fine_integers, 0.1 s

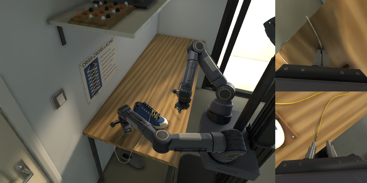R 310 -138 101, -3 -28 -96, -55 -80 25, 30. L 651 111 15, 1 0 -100, 63 -78 1, 3. Base. Camera 363 818 1047, 21 -73 -65, -96 -28 0
30978,-13805,10097,27386,-8268,830,3036,65101,11149,1540,29552,10495,87,261,0,0,0

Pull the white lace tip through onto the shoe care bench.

32170,-14206,10304,27892,-7329,769,3036,64775,11009,3881,29446,10670,61,327,2,1,1
